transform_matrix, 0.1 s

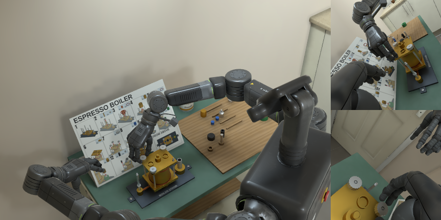R 543 -30 155, 0 3 -100, 18 98 3, 27, tips 14 26 124, 24 68 125, 6 68 126, -10 42 64, -21 39 59. L 597 195 209, -4 -28 -96, 10 95 -28, 96, tips 15 12 123, 21 -106 124, 4 -106 125, -13 -107 122, -28 -104 102. Base. Camera -147 727 1281, 45 -60 -66, -83 -56 -6
right matrix: -0.983 0.181 0.001 0.543 0.181 0.983 0.032 -0.030 0.005 0.032 -0.999 0.155; gripper: 0.027; thumb: 0.014 0.026 0.124; index: 0.024 0.068 0.125; middle: 0.006 0.068 0.126; ring: -0.010 0.042 0.064; little: -0.021 0.039 0.059
left matrix: -0.995 0.097 -0.037 0.597 0.103 0.954 -0.280 0.195 0.008 -0.282 -0.959 0.209; gripper: 0.096; thumb: 0.015 0.012 0.123; index: 0.021 -0.106 0.124; middle: 0.004 -0.106 0.125; ring: -0.013 -0.107 0.122; little: -0.028 -0.104 0.102
base: 0.000 0.000 0.000

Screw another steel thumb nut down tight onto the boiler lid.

right matrix: -0.972 -0.236 -0.011 0.543 -0.236 0.971 0.034 -0.030 0.003 0.035 -0.999 0.154; gripper: 0.026; index: 0.023 0.068 0.125; middle: 0.007 0.068 0.126; ring: -0.010 0.041 0.065
left matrix: -0.995 0.097 -0.037 0.596 0.104 0.954 -0.281 0.194 0.008 -0.283 -0.959 0.208
